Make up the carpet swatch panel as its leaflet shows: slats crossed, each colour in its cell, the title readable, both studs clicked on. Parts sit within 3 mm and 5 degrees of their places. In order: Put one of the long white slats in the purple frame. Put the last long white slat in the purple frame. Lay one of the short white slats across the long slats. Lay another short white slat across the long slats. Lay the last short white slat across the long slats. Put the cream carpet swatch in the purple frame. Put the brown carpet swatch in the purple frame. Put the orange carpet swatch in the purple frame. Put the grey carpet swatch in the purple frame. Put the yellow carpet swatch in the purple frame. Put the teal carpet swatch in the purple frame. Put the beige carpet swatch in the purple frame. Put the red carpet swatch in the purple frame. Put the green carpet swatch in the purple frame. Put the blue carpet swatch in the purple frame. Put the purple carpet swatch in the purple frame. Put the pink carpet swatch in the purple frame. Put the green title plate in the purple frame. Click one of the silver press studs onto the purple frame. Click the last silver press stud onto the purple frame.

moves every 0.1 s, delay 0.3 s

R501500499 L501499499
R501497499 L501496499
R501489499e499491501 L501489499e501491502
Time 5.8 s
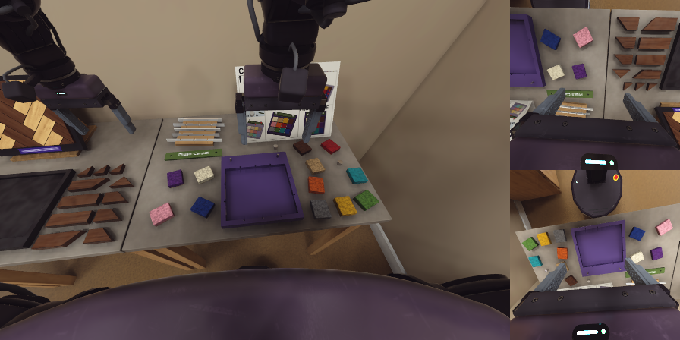C554 R508562311500600500400500496110e569481256 L404577334500600500400500496110e393501260 E498554

R501481499e499482501 L501481498e501482502
R501477498e499478501 L502476498e502478502
R502478498e498479501 L502477498e502479503
R502481499e499480503 L501481499e501481503
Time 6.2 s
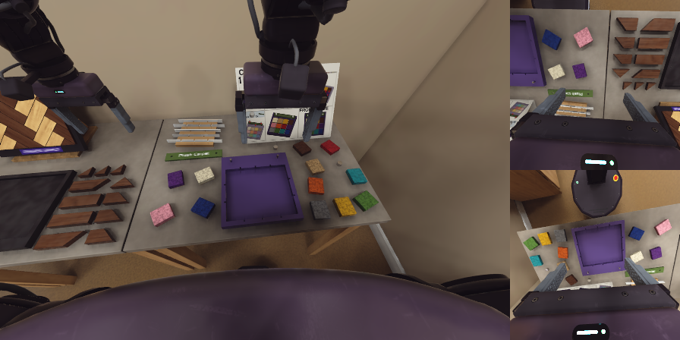C554 R508562311500600500400500496110e569481255 L404576334500600500400500496110e394501259 E498554

R501489499e499486505 L501489499e500487503
Re499494504
hold
L501499499
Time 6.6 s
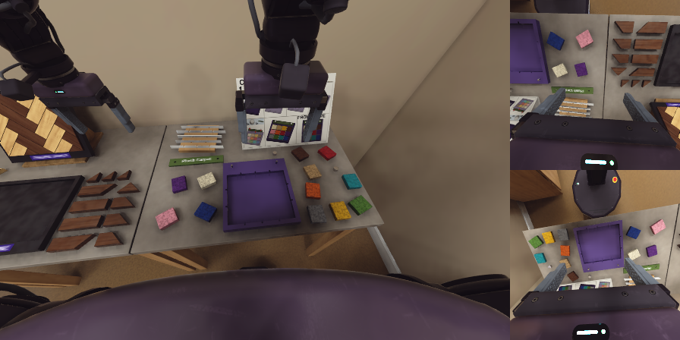C554 R508562311500600500400500496110e569482255 L404576334500600500400500496110e394502260 E498554

hold
hold
B502500496
B507502484
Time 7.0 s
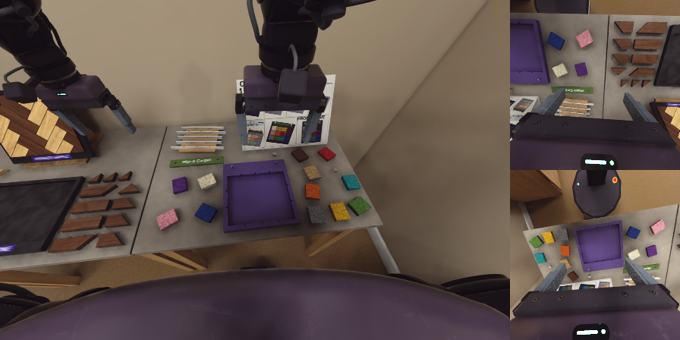C554 R508563311500600500400500496110e569481256 L404577334500600500400500496110e393501259 E498554

B514504468
B520505453
B525505442
L502499501 B529505435
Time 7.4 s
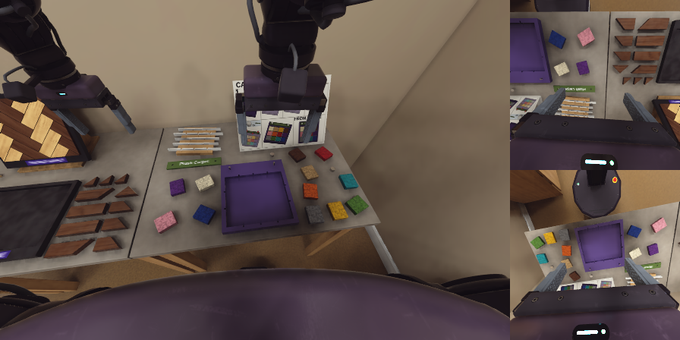C554 R508562312500600500400500496110e569481257 L404577335500600500400500496110e393502259 E498554

B529506434
B527506438
B523505447
B518503459
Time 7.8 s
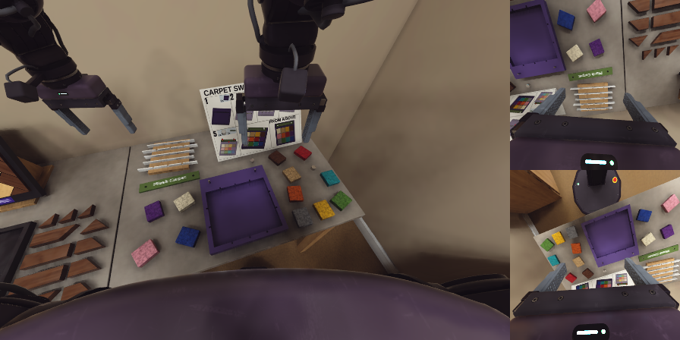C554 R509563312500600500400500496110e570481256 L404577335500600500400500496110e394501260 E498554

B511502474
hold
hold
B500500500
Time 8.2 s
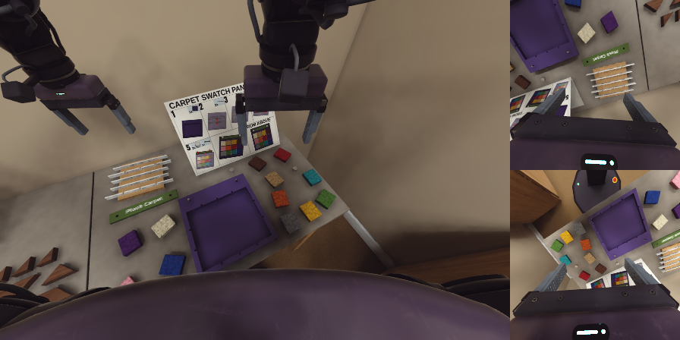C554 R508562311500600500400500496110e569481255 L404577334500600500400500496110e393501257 E498554

E510500
E535501
E564502
E583502
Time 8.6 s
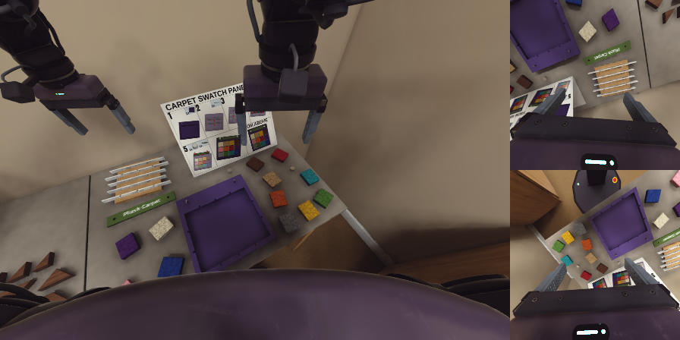C554 R508562311500600500400500496110e570481256 L404576334500600500400500496110e393501260 E498554

E581502
E557501
hold
hold
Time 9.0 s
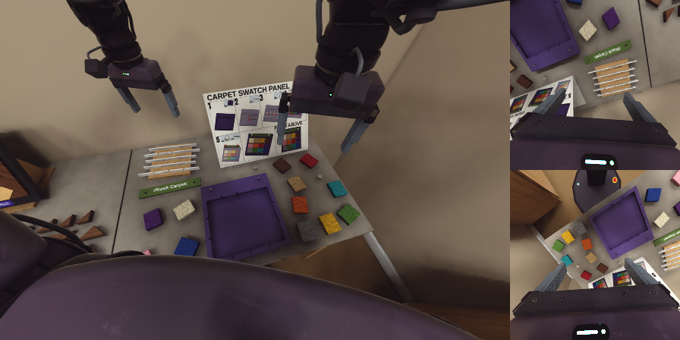C555 R529562306500600500403500523110e573481236 L435577355500600500403500523110e405501286 E513554

hold
hold
hold
hold
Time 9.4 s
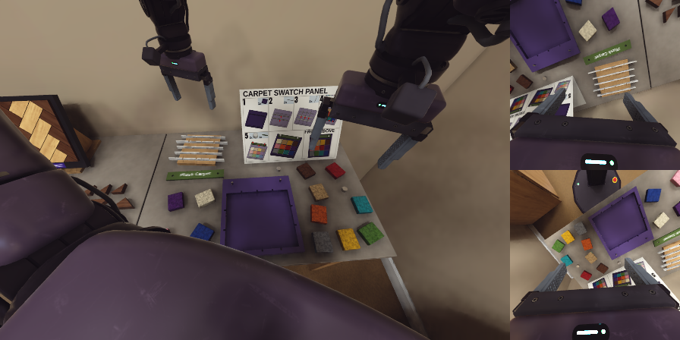C555 R540562300500600500407500537110e573481225 L454577364500600500407500537110e414501300 E522555

R505506500500505500500 L501499498500500500460
R512515502500511500500e512506513 L501499498500500500460
R519525505500518500500e526514523 L501499499500500500460
R525533507501523500500e535522530
R528537508501526500500e534524528 L501499499500500500460
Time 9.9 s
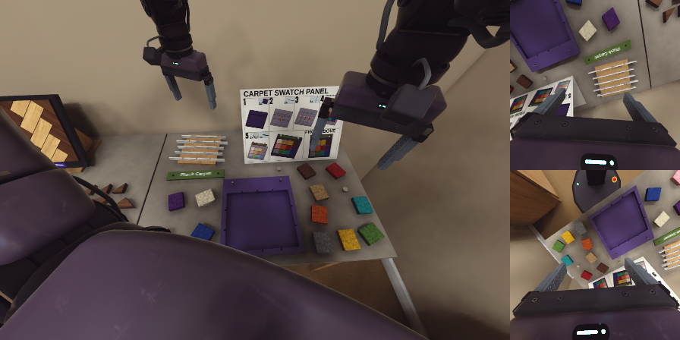C555 R541563301500600500408500540110e574481225 L454577364500600500407500537110e414501300 E522555

R529538508500528500500 L501499498500500500460
R528538507500528500500 L500499497500500500460
R528538508501528500500 L499499498500500500460
R528538508501528500500e521525518 L500499498500500500461
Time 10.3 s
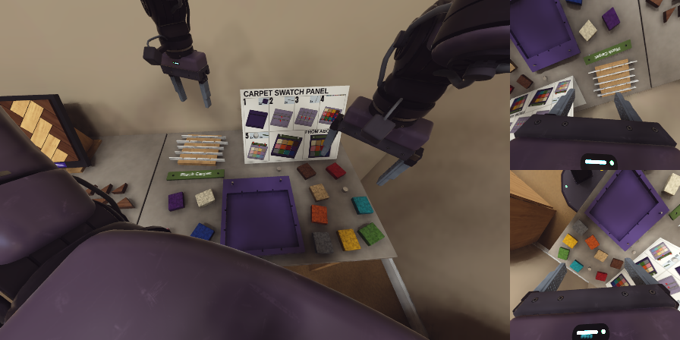C555 R550577304500600500427500568110e587489236 L454577364500600500407500537070e414501300 E522555

R529538508501528500500e523531518
R529538509501527500500e525536517
R529539509500527500500e525540516
R529539508500528500500e520538514
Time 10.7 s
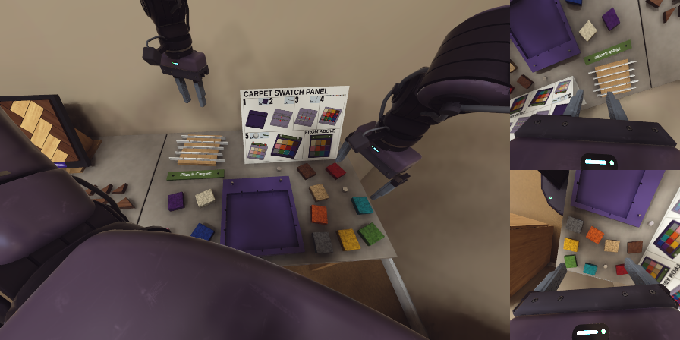C555 R563595308500600500463500593110e597499243 L454577364500600500407500537036e414501300 E522555

R528537507501528499500e514532511
R525533507501525499500e512530509 L499499498
R521528506500521500500e510529508
R515521504500515500500e505519506
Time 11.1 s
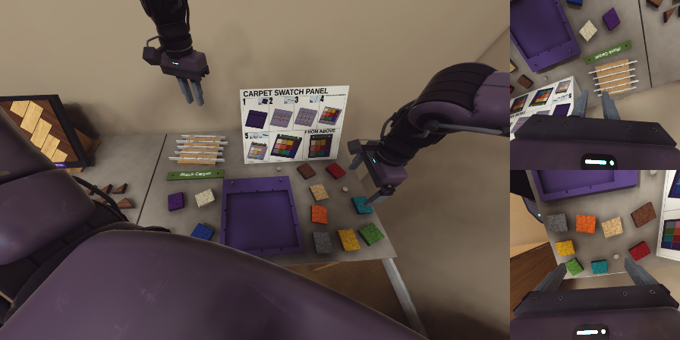C555 R576612312499600500505500600110e607515249 L454577363500600500407500537026e414501299 E522555

R510513502501509500500
R504506501501505500500
R501501500
hold
